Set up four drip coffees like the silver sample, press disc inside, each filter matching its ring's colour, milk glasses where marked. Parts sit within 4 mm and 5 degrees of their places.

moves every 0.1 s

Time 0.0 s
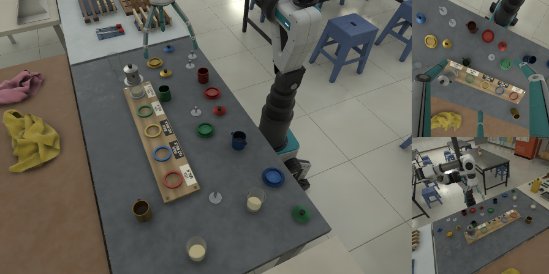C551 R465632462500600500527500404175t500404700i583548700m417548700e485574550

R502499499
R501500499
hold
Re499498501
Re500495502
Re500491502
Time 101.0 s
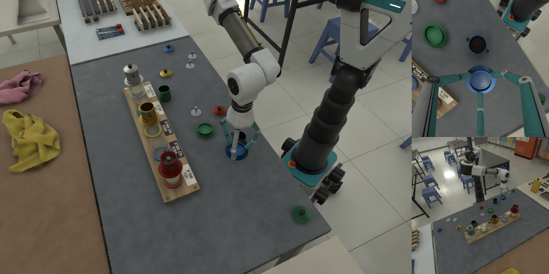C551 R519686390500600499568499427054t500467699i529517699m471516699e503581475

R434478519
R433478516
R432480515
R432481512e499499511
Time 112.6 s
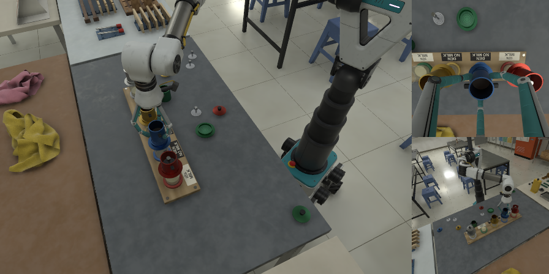C551 R455676400500600500486500401046t500472698i526516699m474515699e503582477

R501515501
R502511501
R502507500
hold
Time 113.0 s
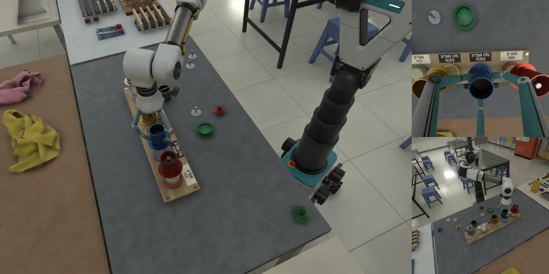C551 R455680400500600500484500401046t500472698i526516699m474515699e503585476

hold
hold
hold
hold
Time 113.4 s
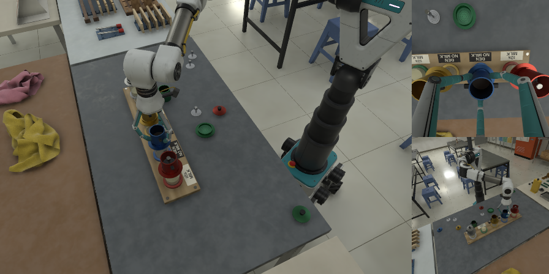C551 R455681400500600500484500401046t500472698i526516699m474515699e503585476

R502499501t500504499i492497498m507496498
R502500501t500501500i500500501m500500501
Rt500499500i501500500m499501500
R502498500t500498500i501501500m499501500
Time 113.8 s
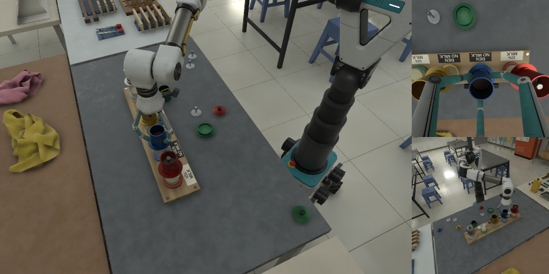C551 R455681400500600500484500401049t500472699i527516700m473516700e503585476

R501497500t500497500i502501499m499501499
R501494500t500497500i502501500m498501500
R502486500t500491500i507504500m493504500
R503476501t500486500i511506500m489506500
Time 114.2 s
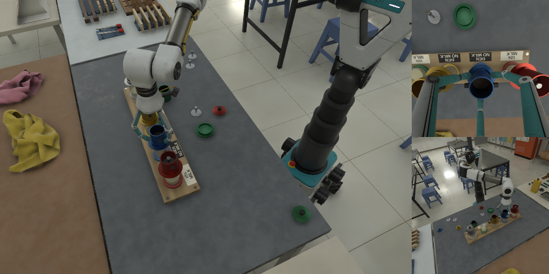C551 R455680400500600500484500401058t500466699i531518699m469518699e503585476

R505465502t500485501i512507500m488507500e501485505
R509460506t500490501e501480510
R522464516m496502500
R536474527
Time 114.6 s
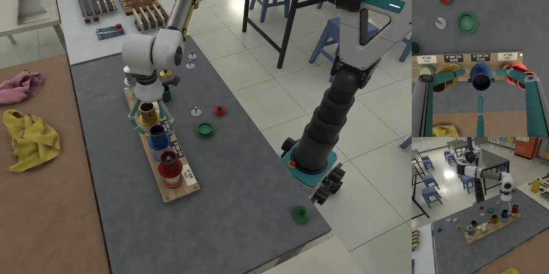C551 R457669401500600500484500401085t500451700i542525699m458525699e503578481

R548487537
R554497541e500494559
R556509542e501500555
R556518540
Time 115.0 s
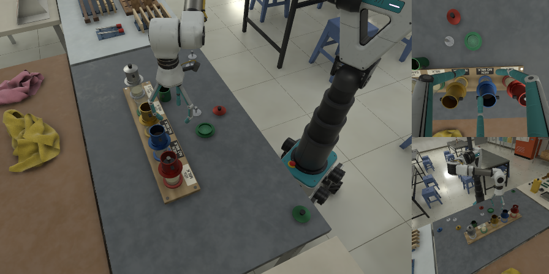C551 R470666412499600500484499401086t500451700i543525699m458525699e503575499

R552529538
R548539535
R540549529
R533556524
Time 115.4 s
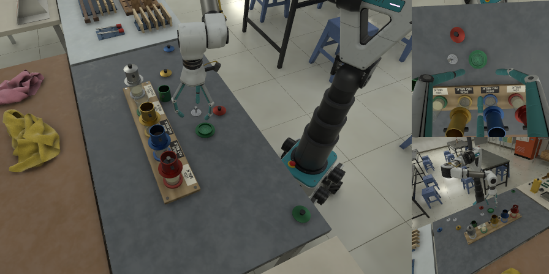C551 R488678425499600500484500401086t500451700i543525699m458525699e504580512

R524560517
R517561512
R511552507
R506539503
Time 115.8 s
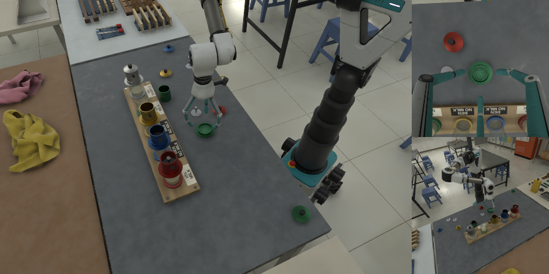C551 R494698430500600500484500401086t500451700i543525699m458525699e503589513

R503522501
R502510500
hold
hold
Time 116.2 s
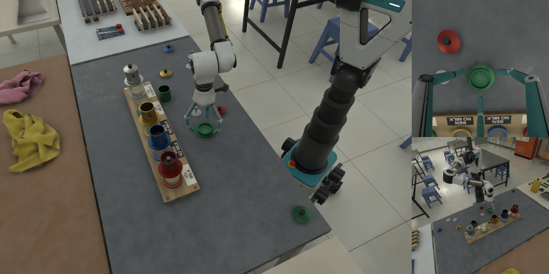C551 R495704430500600500484500401086t500451700i543525699m458525699e503591512

hold
R501504500t500503500i498498500m502499500
R502509500t500508500i493495500m507496500
R502511500t500512500i490494500m510494500
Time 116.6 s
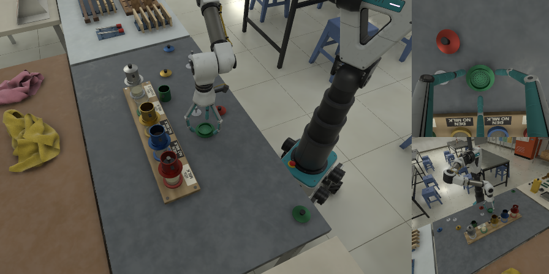C551 R495705430500600500484500401083t500452700i542524699m458524699e503592512

R501508500t500512500i490494500m510494500
Rt500511500i490494500m510494500
Rt500504499i494497499m506497499
Rt500508498i490494498m511494498
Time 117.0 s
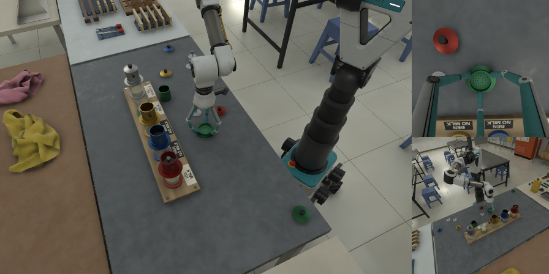C551 R495707430500600500484500401056t500466700i530517699m470517700e502593511

Rt500511497i486492496m514491496
hold
Ri487493497
hold
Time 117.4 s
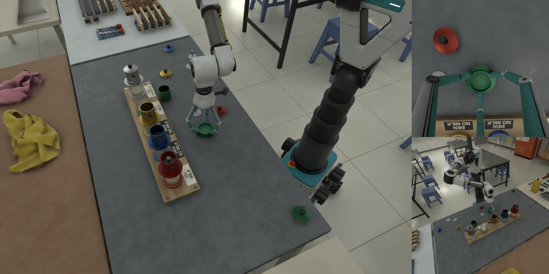C551 R495707430500600500484500401054t500467699i529516699m471517699e502593511

hold
R499489503t500509498i488493497m512492497
R494478507i489494498m512493498
R482465517t500508499m511493498
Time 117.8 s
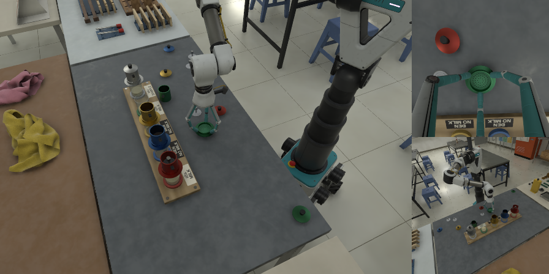C551 R494705430500600500484500401054t500467699i529516699m471517699e503592513

R470459527i490494498
R459458534t500507499
R451460536
R446463534m510493498
